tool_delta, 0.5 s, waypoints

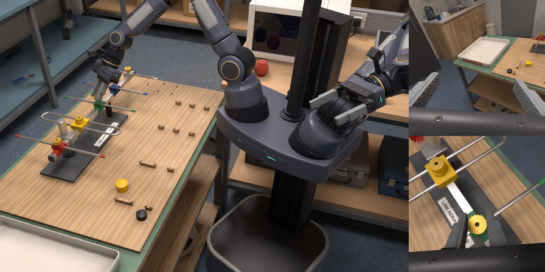R -388 814 1261, -43 82 -38, -66 0 75, 26. L 296 551 793, -90 31 -32, -24 27 93, 110. Base. Camera 972, 1 62 78, 100 -1 0

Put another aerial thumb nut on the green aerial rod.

R496500506500500500515 L500500500 B500500500
